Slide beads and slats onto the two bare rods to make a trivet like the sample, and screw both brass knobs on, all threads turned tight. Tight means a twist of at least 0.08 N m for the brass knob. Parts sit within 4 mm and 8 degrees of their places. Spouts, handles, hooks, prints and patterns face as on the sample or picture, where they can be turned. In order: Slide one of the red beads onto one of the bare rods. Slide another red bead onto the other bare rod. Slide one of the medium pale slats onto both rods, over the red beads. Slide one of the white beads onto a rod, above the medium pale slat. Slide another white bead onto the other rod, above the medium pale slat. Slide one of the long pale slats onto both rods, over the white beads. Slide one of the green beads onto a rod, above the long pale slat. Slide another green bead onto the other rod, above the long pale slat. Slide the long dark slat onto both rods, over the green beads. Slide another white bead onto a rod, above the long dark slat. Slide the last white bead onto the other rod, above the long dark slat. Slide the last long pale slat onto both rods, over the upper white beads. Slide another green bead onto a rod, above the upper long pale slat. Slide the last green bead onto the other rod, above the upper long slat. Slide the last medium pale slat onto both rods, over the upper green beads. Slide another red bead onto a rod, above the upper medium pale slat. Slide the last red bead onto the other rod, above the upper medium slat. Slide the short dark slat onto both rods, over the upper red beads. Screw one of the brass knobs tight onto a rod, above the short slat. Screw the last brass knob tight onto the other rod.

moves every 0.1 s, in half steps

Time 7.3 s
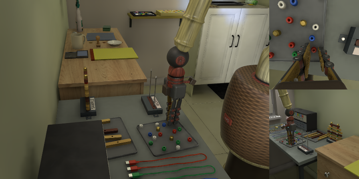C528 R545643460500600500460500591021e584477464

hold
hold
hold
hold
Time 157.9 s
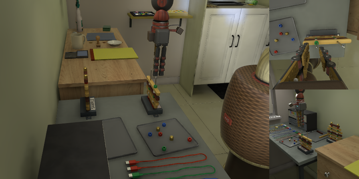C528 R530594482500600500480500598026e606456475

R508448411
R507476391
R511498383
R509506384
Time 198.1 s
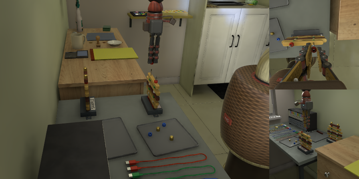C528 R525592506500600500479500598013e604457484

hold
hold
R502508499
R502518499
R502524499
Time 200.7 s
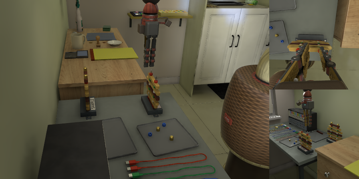C528 R520592499500600500472500596026e598459481

R432514413500462500500
R437518417500460500500
R440516417498460501500
R439516418497460503500
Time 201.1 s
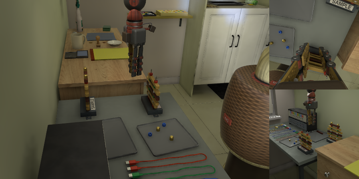C528 R505596481501600501446500584026e587465474

R437518417498460501500
R436520418498460501500
R436520418498460501500
R437518420498460501500
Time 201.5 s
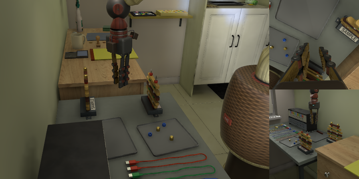C528 R489601461501600501422501562026e576473466

R437518420498460504500
R437520420498460504500
R438522421498460501500
R438526421498460501500
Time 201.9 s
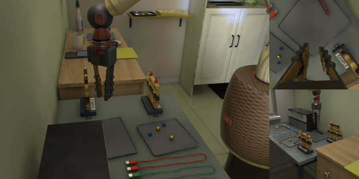C528 R477605445500600501408500540026e566484457

R437530422498460501500
R441536424498462501500
R443542427498462501500
R447554432497460503500
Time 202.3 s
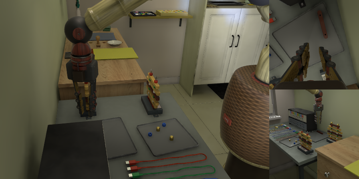C528 R462614426501600501400501509026e555501448

R451564440498462504500
R462574453500472503500
R475578469498482501500
R489564486
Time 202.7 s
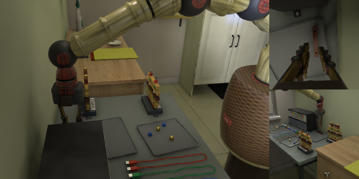C528 R454629415501600501401501487026e548521441

R497538500
R501512504
R504502505
hold
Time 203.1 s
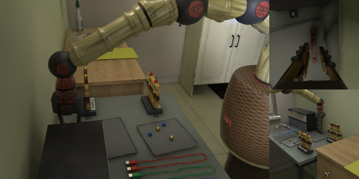C528 R453635414500600500401500486026e547525441

hold
hold
hold
R504494505
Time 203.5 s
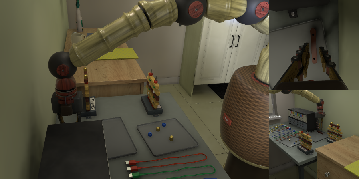C528 R453635414500600500401500486026e547525441

R505494506
hold
hold
hold
R503500500
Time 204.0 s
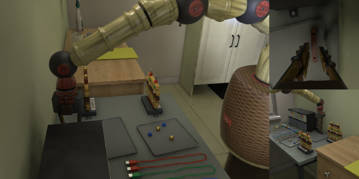C528 R453635415500600500401500486026e547524441

R503506500
R503514500
R504522502
R504526502
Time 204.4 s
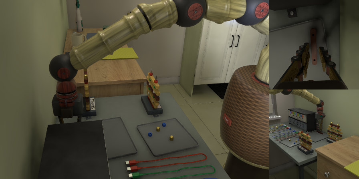C528 R453637414500600500401500486026e546527441

R504526502
R503516503
R503508503
hold
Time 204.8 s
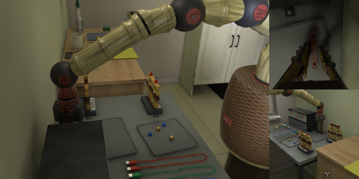C528 R453643414500600500401500486026e546530441

hold
R501496502498498501474
hold
R504496502500500500500
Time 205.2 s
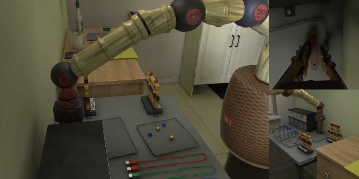C528 R453643414500600500401500485026e546530441

hold
hold
hold
hold
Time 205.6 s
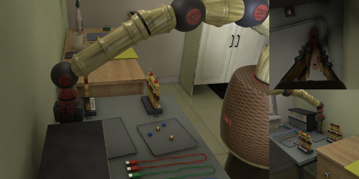C528 R453643414500600500401500486016e546530441

hold
R503496503
hold
hold
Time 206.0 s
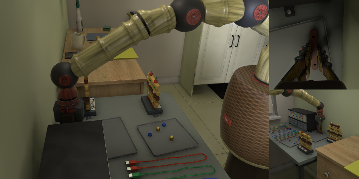C528 R453643414500600500401500486015e546530441

R503484503
R503466503
R507438505
R512416511
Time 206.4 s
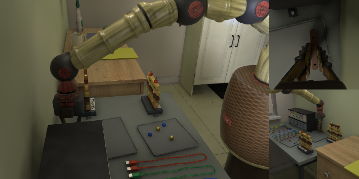C528 R454635415500600500401500486015e547525441

R522400524
R532398536500498500500
R545408549
R553418562500498497500
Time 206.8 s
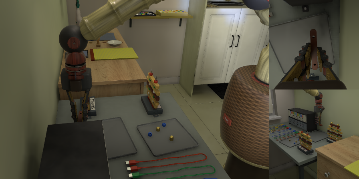C528 R461616423499600500401499485015e554504446

R561432572
R565440573500498497500
R570452580
R571458581502498499500
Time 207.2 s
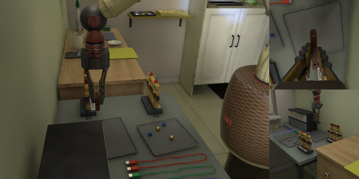C528 R472605436499600499401499484015e565486454

R574466584
R574470584502498499500
R574474584500498497500
R575476586500498497500
